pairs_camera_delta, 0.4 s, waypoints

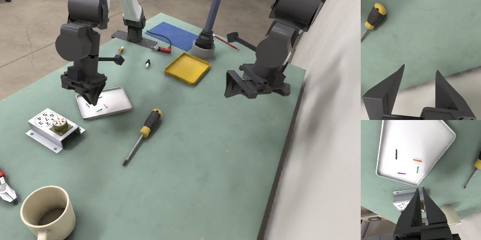R -249 -54 692, -22 88 42, 93 32 -17, 10. L 157 -74 649, -22 73 65, 90 -10 42, 75. Camera 555, 15 -68 -71

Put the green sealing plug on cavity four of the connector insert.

R: position x=+12 y=+6 z=+18 rotation rx=+3.4 ry=+16.8 rz=+12.7 | L: position x=+0 y=+0 z=+0
